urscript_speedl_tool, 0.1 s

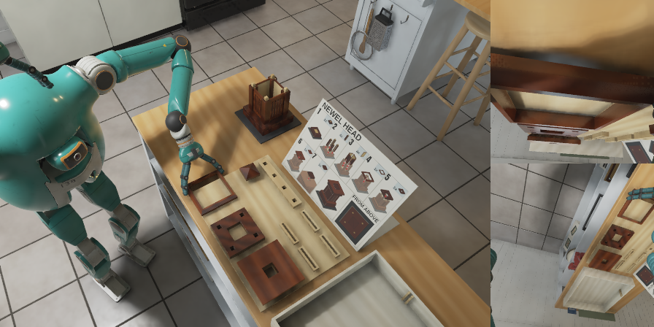R -518 628 649, 22 96 -15, 57 0 82, 126, tips 0 -75 146, 12 74 147, -12 74 147. L -153 1172 799, 37 78 -50, 77 3 63, 126, tips 0 75 145, 12 -80 143, -12 -86 141. Base. Camera 1194, 0 80 60, 100 0 0

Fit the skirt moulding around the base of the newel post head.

speedl(in_tool([0.000, 0.000, 0.000, 0.00, 0.00, 0.00]), a=5) # right
rq_move(0) # right
set_thumb([0.000, 0.000, 0.000]) # right
set_index([0.000, 0.000, 0.000]) # right
set_middle([0.000, 0.000, 0.000]) # right
speedl(in_tool([0.000, 0.000, 0.000, 0.00, 0.00, 0.00]), a=5) # left
rq_move(0) # left
set_thumb([0.000, 0.010, 0.001]) # left
set_index([0.000, 0.019, 0.003]) # left
set_middle([0.000, -0.060, -0.042]) # left
set_base([0.000, 0.000, 0.00])
